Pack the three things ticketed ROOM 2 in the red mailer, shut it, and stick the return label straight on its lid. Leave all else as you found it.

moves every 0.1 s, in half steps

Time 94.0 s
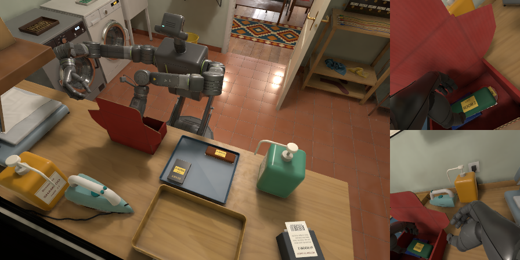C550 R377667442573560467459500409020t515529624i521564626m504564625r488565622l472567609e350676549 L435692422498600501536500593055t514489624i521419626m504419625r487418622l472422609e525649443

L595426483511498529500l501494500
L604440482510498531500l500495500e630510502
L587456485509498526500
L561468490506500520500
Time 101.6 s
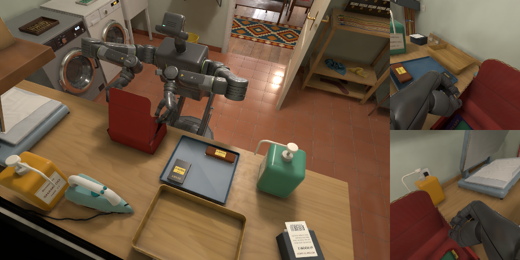C550 R410682438514560422402499481001t516538624i522557627m505553625r488548621l472549609e364656521 L462683418437560451440501580001t517461624i521443626m504447625r488451621l472449609e550655441

R512554523491484496500i498487495m499497498 L507554526496514509500e528530493
R509554518493484496500 L506552520496516507500e527530495
R508540512496486497500 L505540513499514504500
R507526506500490498500 L500524508
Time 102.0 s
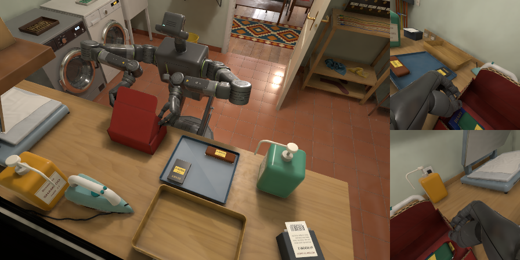C550 R411690441521555419403499475003t514537625i521557627m503553625r488548621l472549609e359662525 L463690421430555454446502584003t516463625i522443627m504447625r488451621l472449609e555660440

hold
Rt501516495m501498500 L498506502
hold
L500498500500500500500
hold
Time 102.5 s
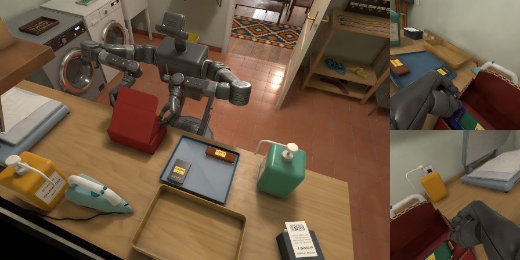C550 R411690442521555419403499474003t515536625i521557627m504553625r488548621l472549609e359663525 L463691421431555453445502584003t516463625i522443627m504447625r488451621l472449609e555660440

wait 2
R504504499502496498500
Rt500515495i500488496 Lt500491497i499508497m500500499
Rt500514495i500489496m500499499r500501500 Lt500498500i500502500m500500499
Rt500513496 Lt500501500i500499500m500499500r500499500l500499500
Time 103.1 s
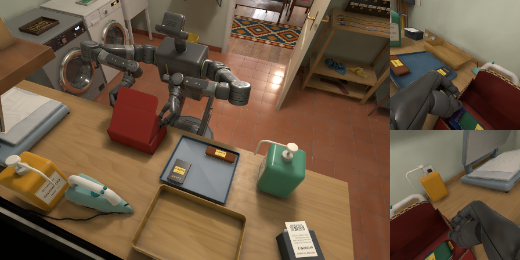C550 R411691442521555419403499474004t515536625i522557627m504553625r488549621l472549609e359663526 L463691421431555453445502583005t516464625i522442627m504447624r488451621l472449609e555660440

Rt499512496 Lt500501500i500499500m500498501r500498500l500498500
Ri498489497m500499500 Lt500501500i500498500m500497501r500497500l500497500
Lt500502499i500498499m500497500r500497500l500497500
Rt499511497r500501501 Lt500506499i500493499m500492500r500491500l500493500
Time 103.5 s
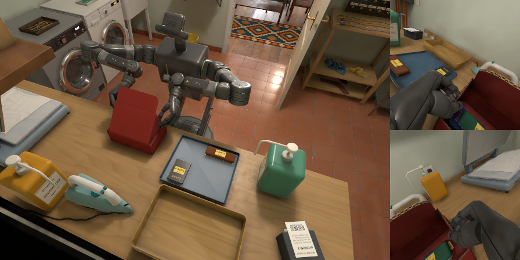C550 R411690441521555419404499474004t515536625i521557627m504553625r488549621l472549609e359663526 L463691421431555454445501584009t516466625i522440626m504444625r488447620l472446609e555660440

Lt500507499i500492498m500491500r500488501l500490500
Ri500490496 Lt499504500i499495499
Rr500499500 Li499500500m500497500r500494501l500492500
R506504499502498498500 L504500501
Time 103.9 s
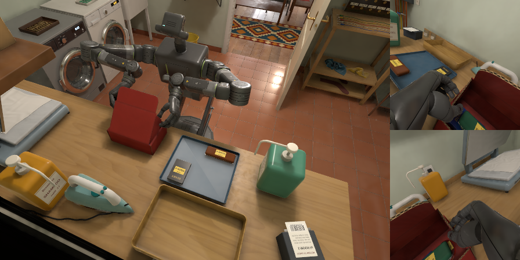C550 R411691441522555419404499474004t515536625i522557627m504552625r488550622l472549609e359663526 L463691421431555454446501584021t515471624i521434625m504436625r488436621l472435609e555660440

R506502499502504498500 L506502499502502500500i500502500
R506502499502510498500 L511502506504504501500
R506502499502510500500 L519492526502506500500
R504502501502506500500 L529482537500510498500
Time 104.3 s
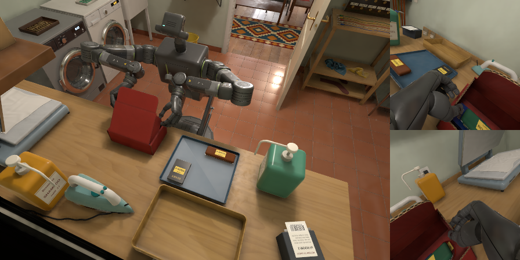C550 R411691441517555418402500480003t515537625i522557627m504553625r488549621l472549609e360662522 L465691423429556456447500585021t515471624i521436625m504436625r488435622l472433609e558661441

L545472521504524491500
R502502500502500498500 L557462493507540483500e629508557
L560448473509552477500
L545428470506554471500
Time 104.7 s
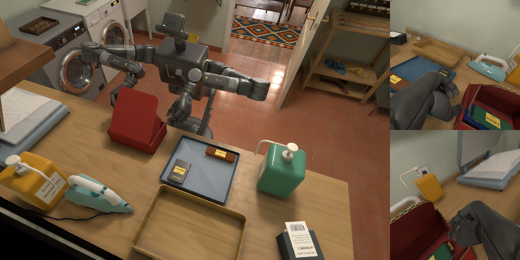C550 R411691441515555418402500482002t515537625i522557627m504553625r488549621l472549609e361662521 L476683423428566480474501596021t515471624i521436625m504436625r488435622l472433609e578662450

R502502500 L513402476504550458500
L480382488500542449500
L455374499497540442500e408400490
L440388512497536442500
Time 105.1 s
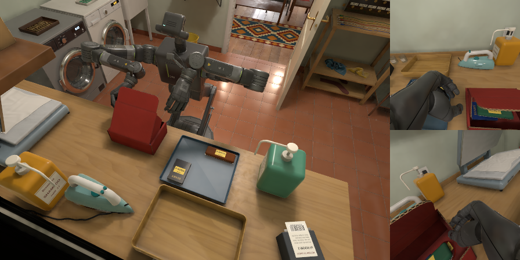C550 R411691441515555418402500481002t515537625i522557627m504553625r488549621l472549609e361662521 L474664421448585497500504600021t515471624i521436625m504436625r488435622l472433609e574651452

L419412526497534446500
L396448540497530454500
L380480549498526461500
L374498556497522467500e352452517
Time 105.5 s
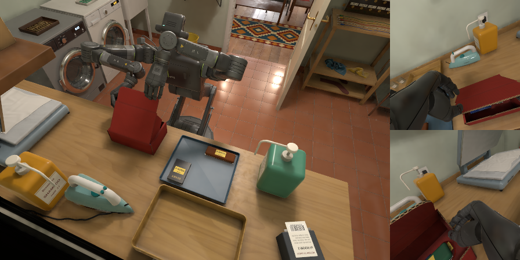C550 R411691441515555418402500481002t515537625i522556626m504553625r488549621l472549609e361662521 L453652429482598504525501597021t515471624i521436625m504436625r488435622l472433609e546635452

L378506557496520469500e358462528
Rt501510497 L392504551497516473500e369474535
L416504540498512479500
L443504527498510487500
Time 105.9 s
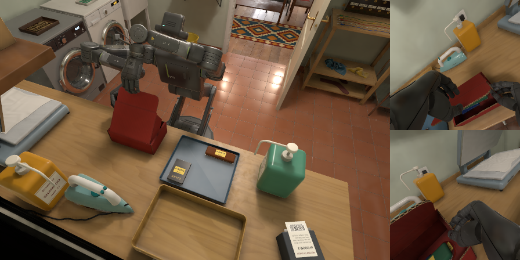C550 R411691441516555418402500481002t515537625i522556626m504552625r488549621l472549609e361662521 L434653438499600504534497594021t515471624i521436625m504436625r488435622l472433609e519629458

L475500513
hold
hold
L504498501500500500500
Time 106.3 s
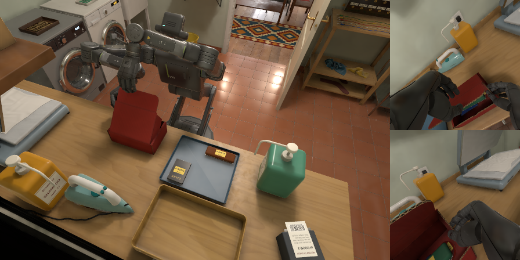C550 R411691441516555418402500481002t516537625i522556626m504552625r488549621l472549609e361662521 L431654440501600503536497593021t515471624i521436625m504436625r488435622l472433609e515629459

hold
hold
L506510511500498500500
L511524527500496500500
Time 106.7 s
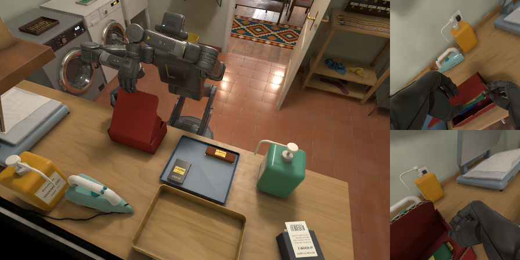C550 R411691441516555418402500481002t516537625i522556626m504552625r488549621l472549609e361662521 L431654440502600503536496593021t515471624i521436625m504436625r488435622l472433609e515629459

L515534538495496503500
L516538540489496506500
L515542538482498507500
L514546533478500508500e522490504
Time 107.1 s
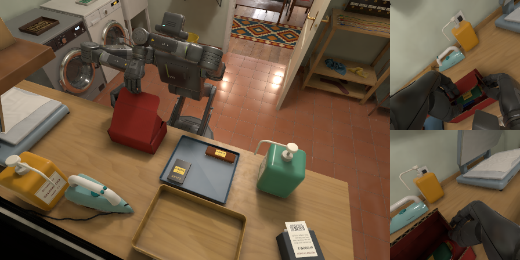C550 R411691442516556418402500481002t515537625i522556626m504552625r488549621l472549609e361662521 L433662447499600496533504594021t515471624i521436625m504435625r488435622l472433609e520629458

L512552529474500509500
L510556522472500509500
L507558514474500509500m500499502
L505556505474500509500
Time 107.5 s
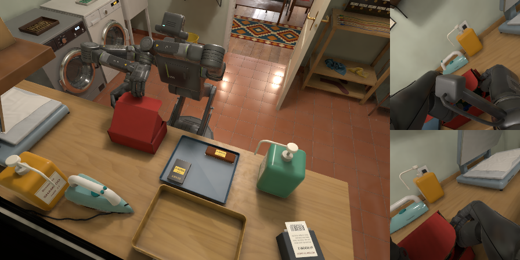C550 R411692441516556418402500481002t514537625i522556626m504552625r488549621l472549609e361663521 L435673451491596475532527591020t515471624i521435625m504437625r488435622l472433609e522627459

L502524500
L500482498500500500500m500498501
L499450494513500497500
L500444492515500495500e505492505
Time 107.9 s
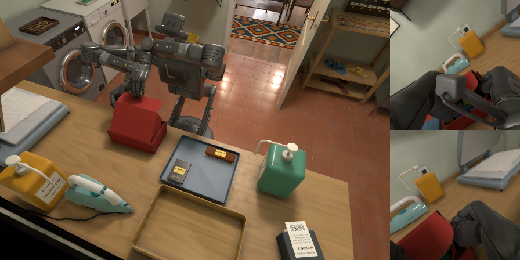C550 R411691441516555418402500481002t515537625i522556626m504552625r488549621l472549609e361662521 L434670450491597475532526591020t515471624i521436625m504436625r488435622l472433609e522627459

L500460492511500496500e501494506
hold
hold
L504498501500500500500m500501499
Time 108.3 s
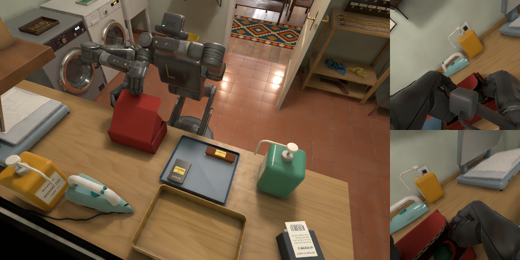C550 R411691441516555418402500481002t516537625i522556626m504552625r488549621l472549609e361662521 L434667449493597479533523592021t515471624i521436625m504435626r488435622l472433609e522626460

hold
Rt501506498i499493498 L502496500502500498500t500496500i500503500m500505499r500504500l500504500
Rt500501500i500498500 L501494496509498498500t500495500i500505500m500505500r500505500l500505500
Rt500499500i500501500m500501500r500501500l500501500 L499494494513498497500t500495500r500505500
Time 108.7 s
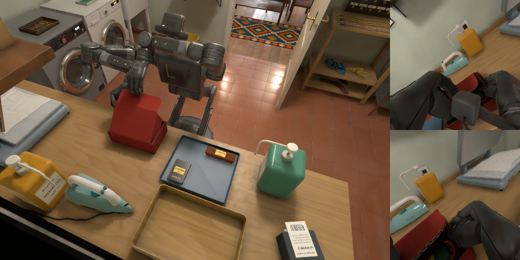C550 R411691441516556418402500481003t516536625i522557627m504552625r488549621l472549609e361662521 L434666449494598482532519593013t515467625i521439625m504439625r488439622l472437609e522627460

R500498502t500499500m500502500r500502500l500502500 Lt500497499i500501500m500501500l500503500
Rt500498499i500502499m500503500r500503500l500503500 L502498498t501491498i500504499m500502500
R497498504t500498500i500503500m500503500r500503500l500503500 Lt501491497i500504498m500502499
R498496510500496500500t499494499i500507499m500508500r500509500l500507500 L502500500t501492497i500505498
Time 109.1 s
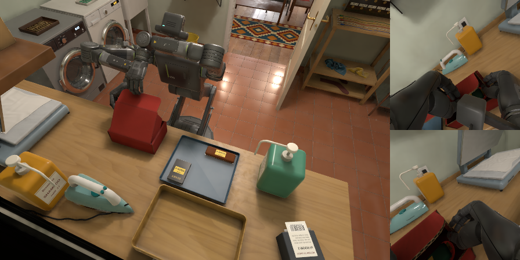C550 R410691442516556419402500481009t516533625i522559626m504556625r488552621l472552609e360663522 L434666448495599485532516593003t516460623i521444624m504441625r488441622l472439609e521627459

R503488527500484500500t499488499i500510499m500513500r500517500l499517500 Lt500497499i500501500r500505500l501504500
R501478543502470502500t498482498i499514499m500514500r500520500l500521500 L502500500
R477470542507458506500t499482500i499516500m500516500r500520500l500519501e459516622 Lm500501500
R452464527515450507500t500489500i499512500m500514500l500513500e458526645
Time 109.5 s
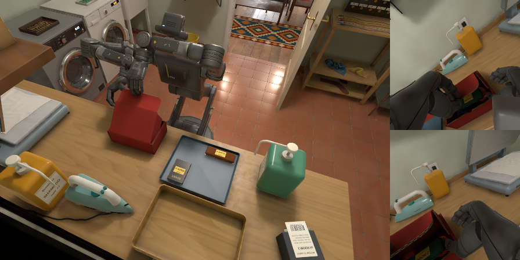C550 R410688448529558424407499464040t515517624i521574625m504571625r488573621l472573610e355665536 L434666448495599485532516593002t516460623i521444624m504442624r488446622l473443609e521627459

R436460505519444508500t500496501i500507500r500508500l501510499e475530625
R436460475522444502500l501506499e488522571 Lm500501500l500501500
R447468430526450491500e501496496
R464478395530458482500 Li500501500
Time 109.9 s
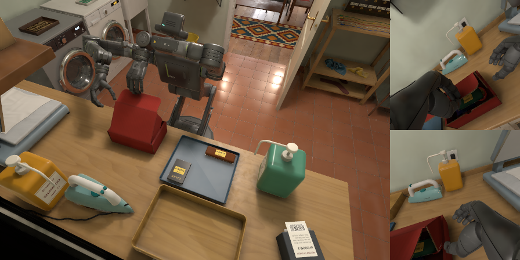C550 R397681442556568453429511431053t515513625i521580625m504581625r488581621l473582609e351668551 L434666448495599484532516593002t515459622i521444624m504442625r488446622l473444609e522627459

R482486380531466478500
R489492383529470477500
R516502393529470477500 Lr500501500
R547510401531466476500
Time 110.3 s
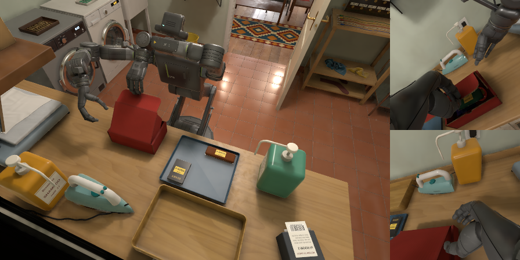C550 R397680420575564482450537422053t515513625i521580625m504581625r488581621l473583609e358665527 L434666448495599484532516593001t516459623i521445624m504442624r488446622l473444609e522627459

R579520420531466476500 Lt500499500
R595526444529470479500e576506387 Li500499500
R586526467522478484500 Lt500500501
R571520482515484489500 Ll500501500
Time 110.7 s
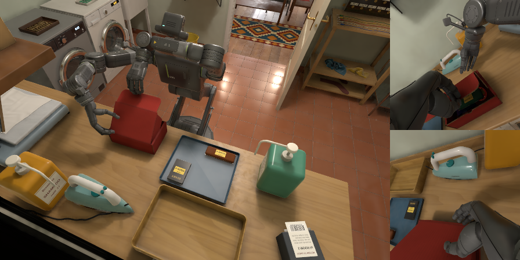C550 R414685410584553509472557423053t515513625i521580625m504581625r488581621l473583609e372666503 L434666448495599485532516593002t516460623i521444624m504443624r488447622l473444609e522627459

R553518492507492493500 Lt500501500
R545516501 Lt499506501i500498501m500499501r500494500l500495500
R530510504
hold
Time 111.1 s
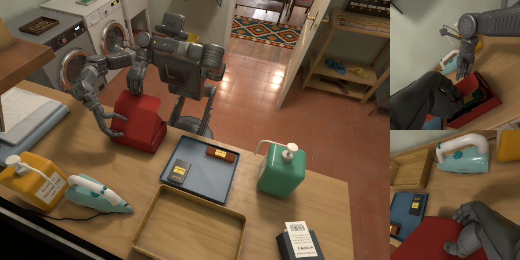C550 R422688410585551512475559424053t515513625i521580625m504581625r488581621l473583609e375668500 L434666448495599485532516593008t515465624i521442625m504442625r488442622l473440609e521627459

Lt500501500
hold
R504498501
R504500499
R505500497 Lm500499500
Lm499499501
